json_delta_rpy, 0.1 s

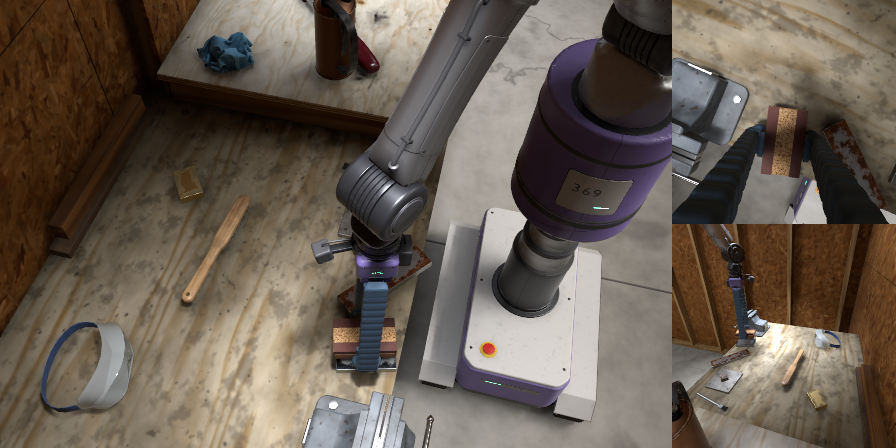R 571 -376 88, 0 -2 -100, -96 -29 1, 60. Camera 1052 -299 1139, -55 -15 -83, -25 97 0

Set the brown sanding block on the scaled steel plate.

{"arm": {"position": {"x": 0.2, "y": 0.4, "z": -0.8}, "grip": 0.25}}
